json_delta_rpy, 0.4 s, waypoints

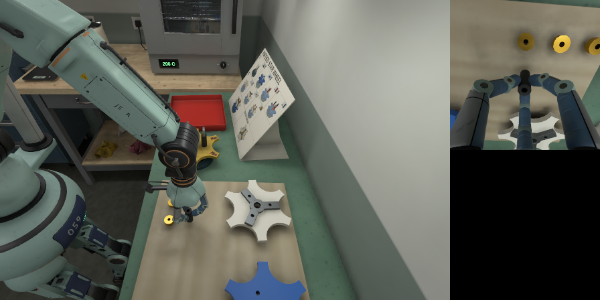R 454 -16 66, -1 0 -100, 45 89 -1, 14, tips 0 -16 146, 13 7 146, -13 7 146. Base. Camera 539 -347 631, 2 72 -70, 100 0 3

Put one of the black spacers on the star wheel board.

{"arm": {"position": {"x": -1.1, "y": 0.4, "z": -18.7}, "rotation": {"roll": -0.1, "pitch": -0.2, "yaw": 0.0}, "grip": 0.16, "thumb": {"thumb_x": 0.0, "thumb_y": -4.7, "thumb_z": 0.2}, "index": {"index_x": 4.2, "index_y": 2.3, "index_z": 0.4}, "middle": {"middle_x": -4.0, "middle_y": 2.4, "middle_z": 0.3}}}
